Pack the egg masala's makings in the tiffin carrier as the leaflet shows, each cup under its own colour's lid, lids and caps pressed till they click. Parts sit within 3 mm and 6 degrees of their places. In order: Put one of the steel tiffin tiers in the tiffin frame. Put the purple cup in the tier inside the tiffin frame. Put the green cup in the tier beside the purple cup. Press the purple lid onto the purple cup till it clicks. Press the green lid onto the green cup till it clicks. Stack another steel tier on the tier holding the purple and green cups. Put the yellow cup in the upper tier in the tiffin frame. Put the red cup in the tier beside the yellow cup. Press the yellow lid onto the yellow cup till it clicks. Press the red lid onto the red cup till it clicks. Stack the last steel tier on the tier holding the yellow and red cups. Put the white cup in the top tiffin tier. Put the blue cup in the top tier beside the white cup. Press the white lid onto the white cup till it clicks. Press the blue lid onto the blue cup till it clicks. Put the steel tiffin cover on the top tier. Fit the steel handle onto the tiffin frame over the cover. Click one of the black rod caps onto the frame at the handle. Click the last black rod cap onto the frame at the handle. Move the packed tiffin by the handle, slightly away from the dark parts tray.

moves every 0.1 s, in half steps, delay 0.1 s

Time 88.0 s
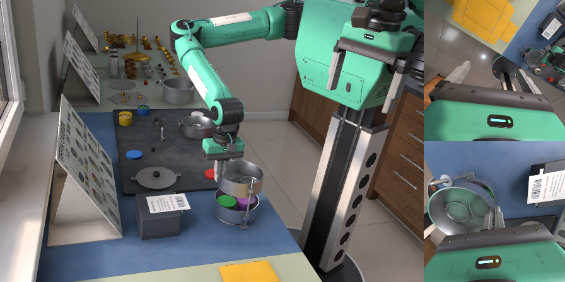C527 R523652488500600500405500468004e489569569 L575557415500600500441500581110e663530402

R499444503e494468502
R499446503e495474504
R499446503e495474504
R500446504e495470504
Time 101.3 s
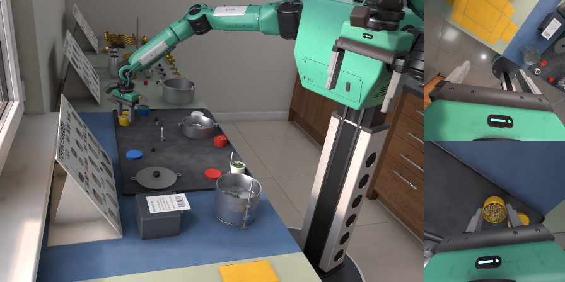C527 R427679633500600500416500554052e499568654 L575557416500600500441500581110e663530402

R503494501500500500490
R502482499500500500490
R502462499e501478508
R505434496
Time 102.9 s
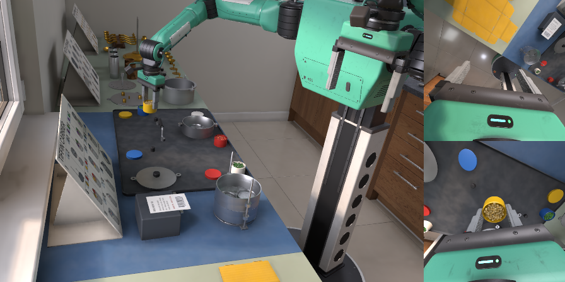C527 R460645596499600501429499571052e508555668 L575557416500600500441500581110e663530402

R575480416499512498500
R575480414500512500500
R573480417500512500500
R573480417500512500500e464502450
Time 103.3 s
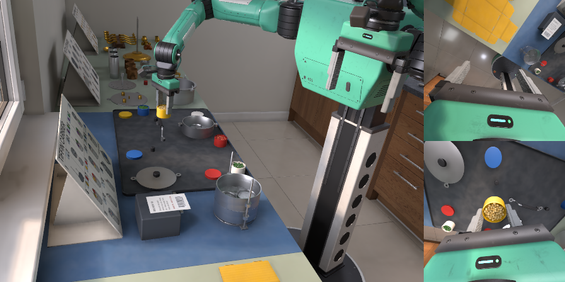C527 R475641578500600501436499577052e503555662 L575557416500600500441500581110e663530402

R575480416499512498500e460496441
R575480416497514499500
R575480416500514500500
R575480416500512500500
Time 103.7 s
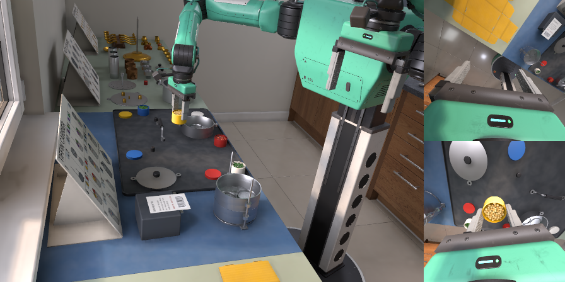C527 R491637560500600500444500583052e495555651 L575557415500600500441500581110e663530402

R575480416500512500500
R575482416499512498500e463500403
R575484416499512498500
R575484416498512501500
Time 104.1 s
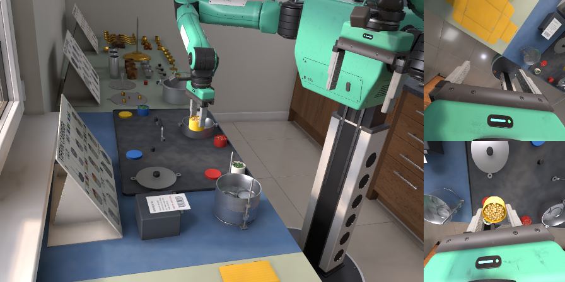C527 R506634542500600501451500587052e487556632 L575557415500600500441500581110e663530402

R575486416500512500500
R575488416499512498500e486510384
R574492419499512498500e493510386
R575494416498514501500e500508381
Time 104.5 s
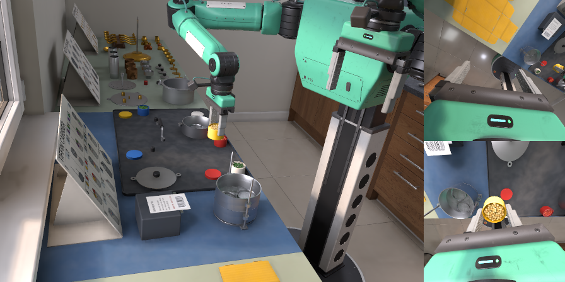C527 R522631524500600501460499591052e482558609 L575557415500600500441500581110e663530402

R576498418498514501500
R578502417499512498500
R575510421499510498500
R566534429
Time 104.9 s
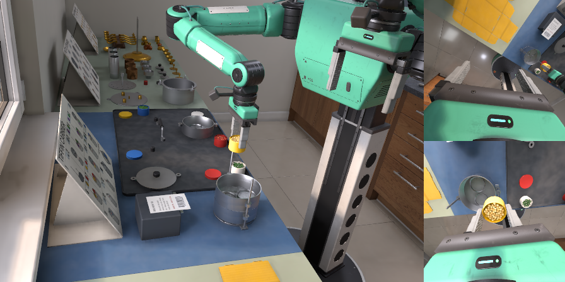C527 R538632506500600501468499595052e484560583 L575557415500600500441500581110e663530402

R550560444
R532578469e524548453
R513582490e517544478
R501564502
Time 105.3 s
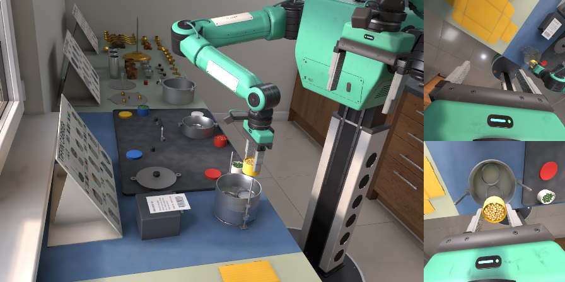C527 R547645496500600501470499595052e490569566 L575557415500600500441500581110e663530402

R499540503
R499518503
hold
R499498503500502500500
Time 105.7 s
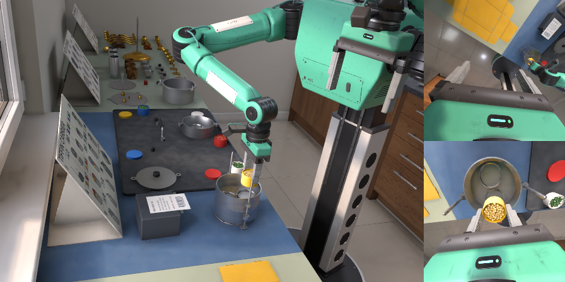C527 R547653496500600500470500595052e491575565 L575557415500600500441500581110e663530402

hold
R500498504500500500500
R502502504
R501518502
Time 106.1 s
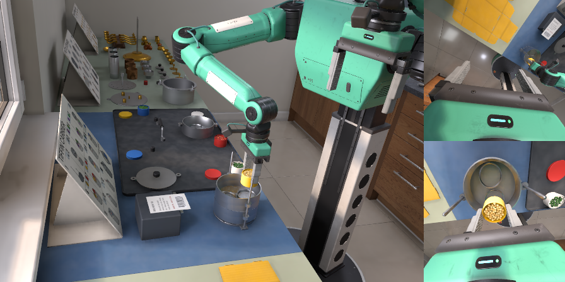C527 R547653496500600500470500595052e491575566 L575557415500600500441500581110e663530402

R501538502
R501548502
R499546503
R499536503
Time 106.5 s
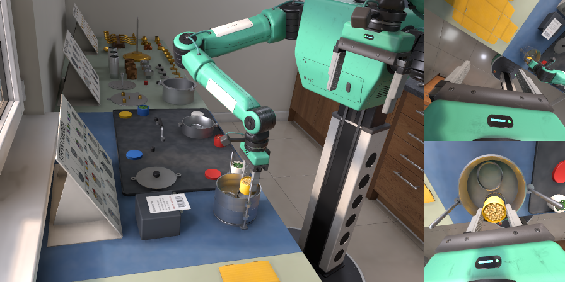C527 R547661495500600501470500595052e492579565 L575557415500600500441500581110e663530402

R502524504
R502510504
R501502502
R501500502500502500500
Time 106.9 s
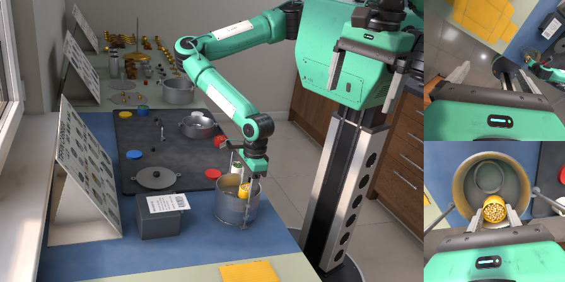C527 R547666496500600500470500595052e493582565 L575557415500600500441500581110e663530402

hold
hold
R501502502500500500516
hold
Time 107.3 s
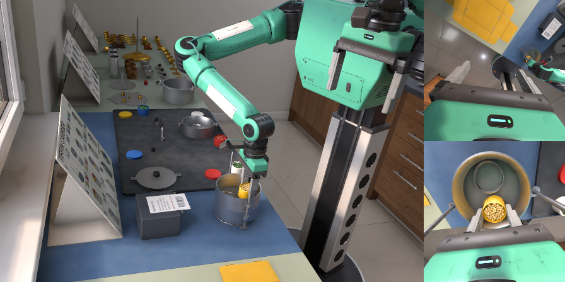C527 R547666495500600500471500596052e494582565 L575557415500600500441500581110e663530402

hold
hold
R502494504
R502480504
R499462503
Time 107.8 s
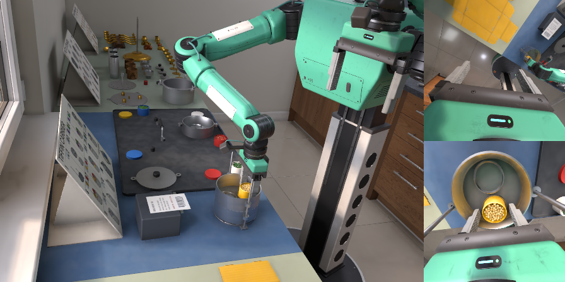C527 R547666495500600500471500596068e494582565 L575557415500600500441500581110e663530402

R499436503e487460501
R499414503e484446503
R492398512e479440513
R484400529e475442532
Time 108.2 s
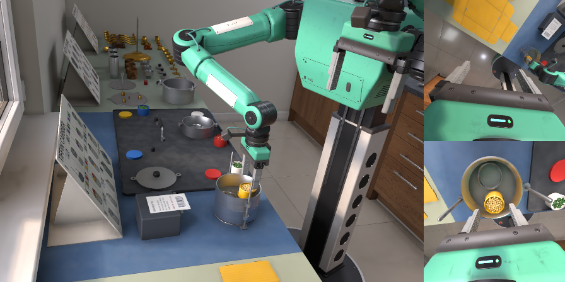C527 R547654496500600500471500596068e491575565 L575557415500600500441500581110e663530402

R465422556500498500500e470450563
R446452579e468462594
R437476592
R436490594
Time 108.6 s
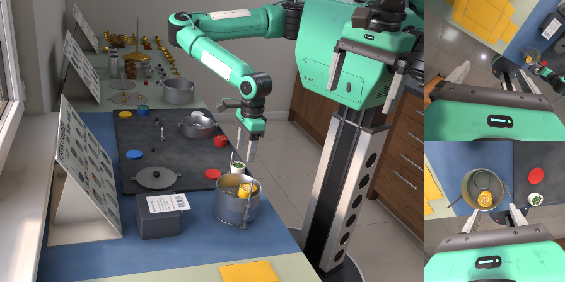C527 R540637506500600500470500595068e485564578 L575557415500600500441500581110e663530402

R435500597
R433504598e496482623
R436506596
R435508597
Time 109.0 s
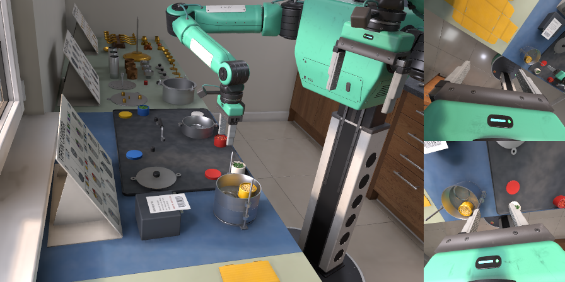C527 R526637526500600500470500595068e482561605 L575557415500600500441500581110e663530402

R436514596
R437520598501500502500e528492614
R442524600e535490609
R454524602
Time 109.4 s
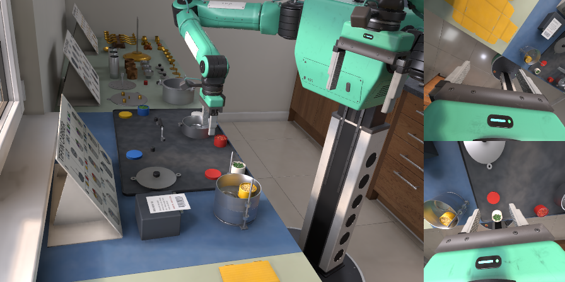C527 R512640546500600500470500595068e487559631 L575557415500600500441500581110e663530402

R478526607
R501528610
R525528607
R545526601
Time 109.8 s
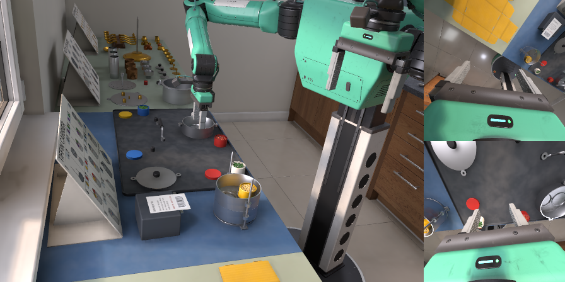C527 R507646568500600500470500595068e498558655 L575557416500600500441500581110e663530402

R559524594503500501500
R568526589
R570534583
R568544580
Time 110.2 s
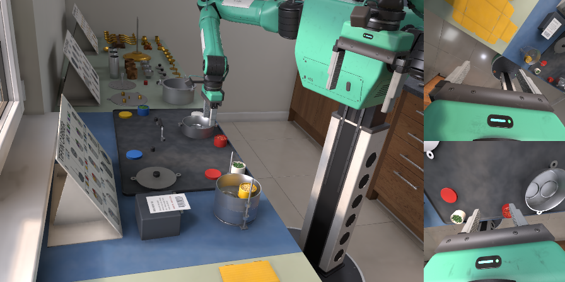C527 R518651588500600500470500595068e511557672 L575557416500600500441500581110e663530402

R556556565
R543566549
R524556527
R511540511
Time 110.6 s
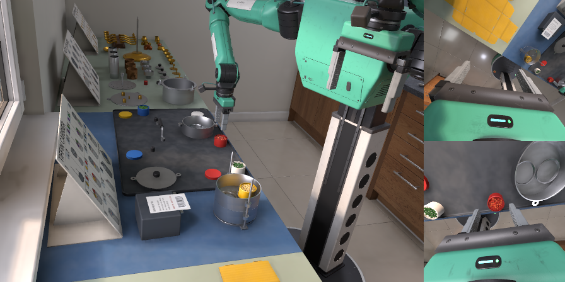C527 R530663602500600500470500596068e518556678 L575557416500600500441500581110e663530402

R503520503
hold
hold
hold
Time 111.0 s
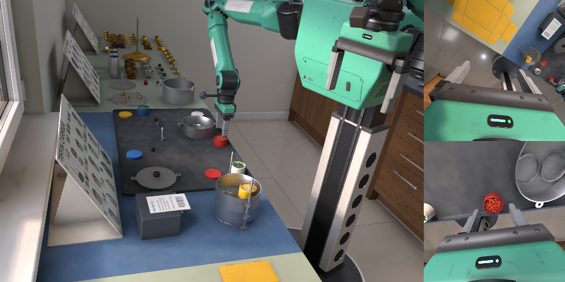C527 R532668603501600500471500596068e516558676 L575557416500600500441500581110e663530402

R503518497
R506536493
R505546496
R502542499
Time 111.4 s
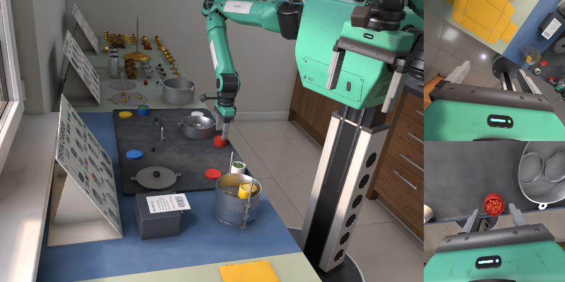C527 R532672602501600500470500596068e514561673 L575557416500600500441500581110e663530402

R503526501
hold
hold
hold
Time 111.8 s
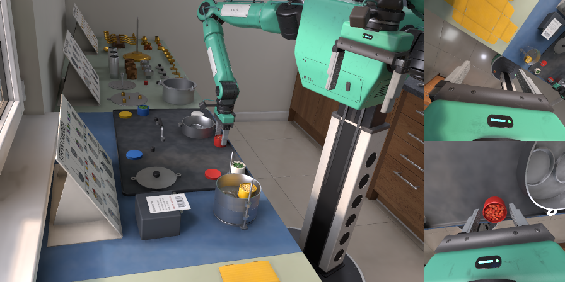C527 R532678602501600500470500596068e511564670 L575557416500600500441500581110e663530402

R502498499501500502460
R502500499501500502460
R503500501500500500460
R501500502500500500490
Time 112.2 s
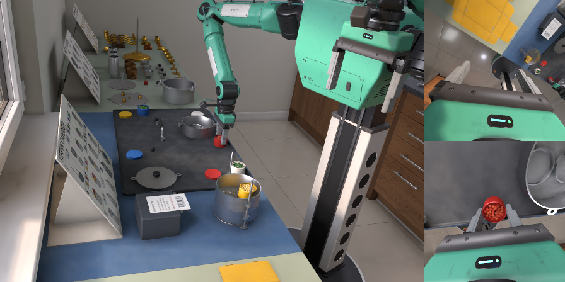C527 R532678602500600500470500596052e511564670 L575557416500600500441500581110e663530402

R501496502500500500490
R501482502500500500490
R501462502
R497436499
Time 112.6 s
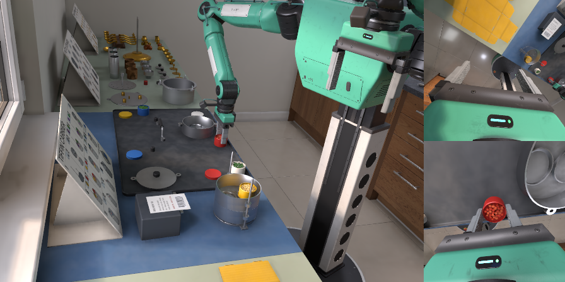C527 R532677602500600500470500596052e512563671 L575557416500600500441500581110e663530402

R490414498
R467410490
R440416482
R418438471
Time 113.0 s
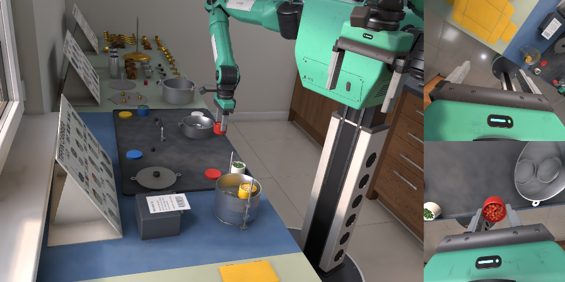C527 R529661601500600500471500596052e519556678 L575557416500600500441500581110e663530402

R404456467
R396470464
R398478463498500501500
R405478451
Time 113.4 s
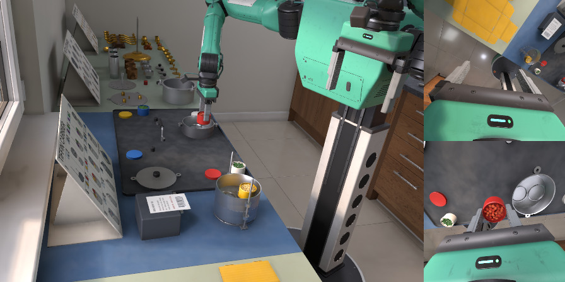C527 R509651595500600501470499595052e517555677 L575557415500600500441500581110e663530402

R417476437e441508442
R443472416
R467466401500500500500
R500468396
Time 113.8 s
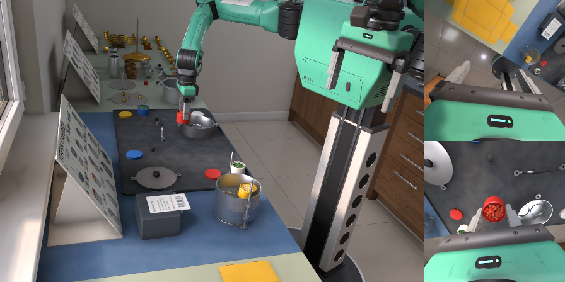C527 R491646581500600500470500595052e506557666 L575557416500600500441500581110e663530402

R520466394
R541468396e446506408
R549468401e451500410
R555470403498500501500e457504403
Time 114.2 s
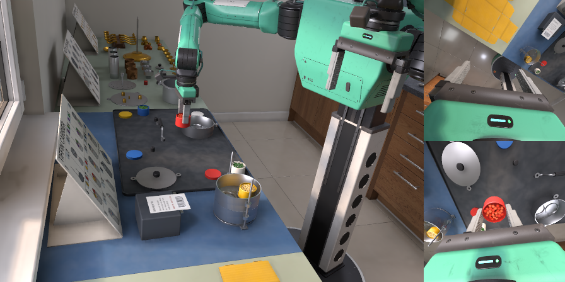C527 R494640559500600501470499595052e494558648 L575557416500600500441500581110e663530402

R557474402e460502395
R558476402
R555478403
R556480401
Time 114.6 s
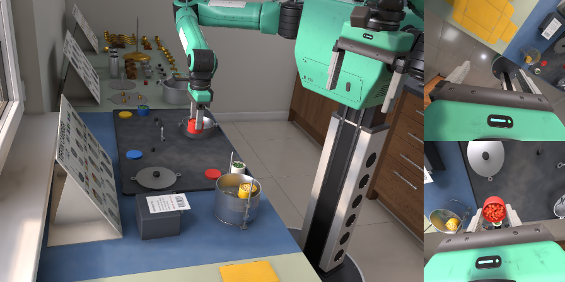C527 R505634539500600501470499595052e485559627 L575557415500600500441500581110e663530402

R557486402499500498500
R558490402e493508381
R557494404e500506383
R557500402e509508381
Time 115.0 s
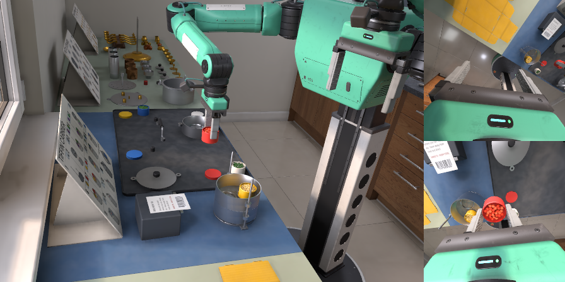C527 R516632517500600501470499596052e482561601 L575557415500600500441500581110e663530402

R555508405
R549530416
R544556429
R525576457
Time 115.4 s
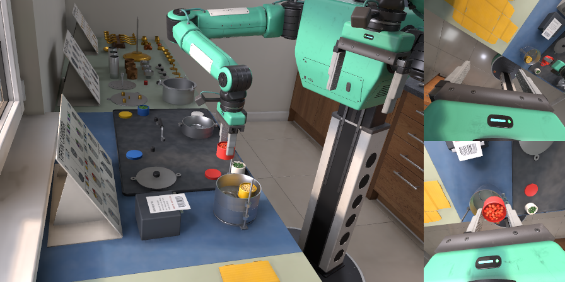C527 R528634497500600501470499595052e485564577 L575557415500600500441500581110e663530402

R510582483
R502568499
R500542504
R500520504
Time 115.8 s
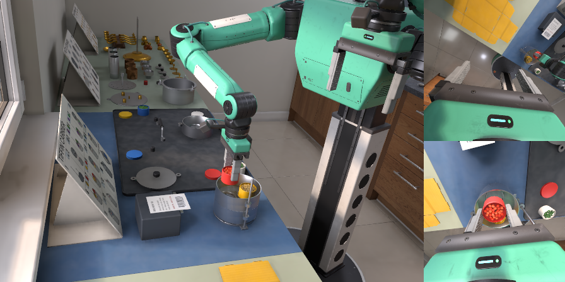C527 R531650490500600500470500595052e489573570 L575557415500600500441500581110e663530402

R500506504
hold
hold
hold
